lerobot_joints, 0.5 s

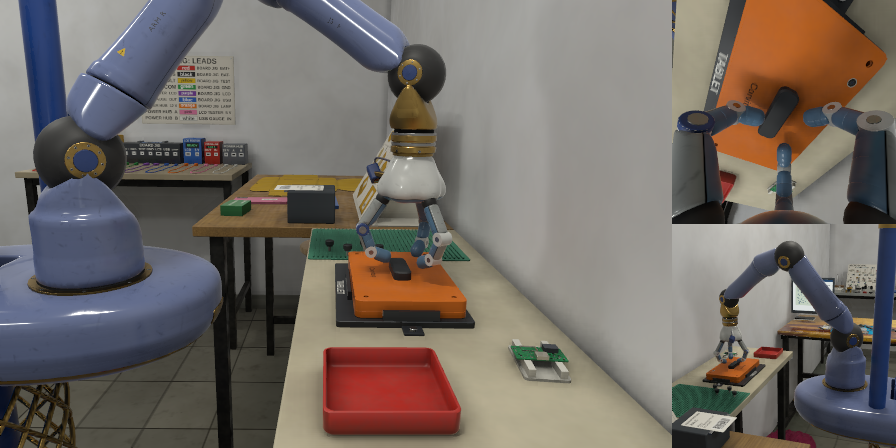R joints -31 31 -44 104 26 55 -23, 508 -16 848, 0 0 -100, 100 -1 0, 47, tips 0 -32 133, 27 16 132, -27 16 132. Torso joints 426. Base. Camera 398 -673 1047, 1 98 -22, 100 -1 1
{"j1.pos": -31.5, "j2.pos": 31.4, "j3.pos": -43.5, "j4.pos": 104.4, "j5.pos": 26.1, "j6.pos": 54.6, "j7.pos": -22.8, "grip.pos": 33, "thumb_x.pos": 0.0, "thumb_y.pos": -31.5, "thumb_z.pos": 132.7, "index_x.pos": 26.9, "index_y.pos": 16.0, "index_z.pos": 132.3, "middle_x.pos": -27.1, "middle_y.pos": 15.9, "middle_z.pos": 132.3, "t1.pos": 425.6, "forward.pos": 0.0, "left.pos": 0.0, "turn_left.pos": 0.0}

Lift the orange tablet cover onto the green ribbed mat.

{"j1.pos": -32.1, "j2.pos": 32.8, "j3.pos": -43.9, "j4.pos": 105.6, "j5.pos": 28.2, "j6.pos": 52.9, "j7.pos": -24.9, "grip.pos": 33, "thumb_x.pos": 0.0, "thumb_y.pos": -31.7, "thumb_z.pos": 132.9, "index_x.pos": 27.0, "index_y.pos": 16.1, "index_z.pos": 132.3, "middle_x.pos": -27.1, "middle_y.pos": 16.0, "middle_z.pos": 132.2, "t1.pos": 426.2, "forward.pos": 0.0, "left.pos": 0.0, "turn_left.pos": 0.0}
